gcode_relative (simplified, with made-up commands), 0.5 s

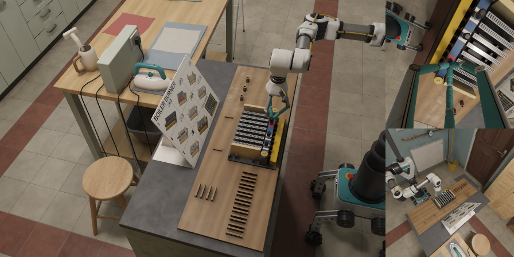R 538 149 119, 0 0 -100, 100 -2 0, 1, tips 0 -8 200, 4 2 200, -7 4 200. Base. Camera 484 1201 1202, 25 -62 -74, -95 -29 -7

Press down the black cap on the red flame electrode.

G91 G1 X-0.2 Y-0.4 Z-3.7 A0.0 B0.0 C0.0 S0.0
M100 (thumb) 0.0 4.5 -1.1
M100 (index) -5.4 -3.3 -3.1
M100 (middle) 4.7 -3.0 -2.3
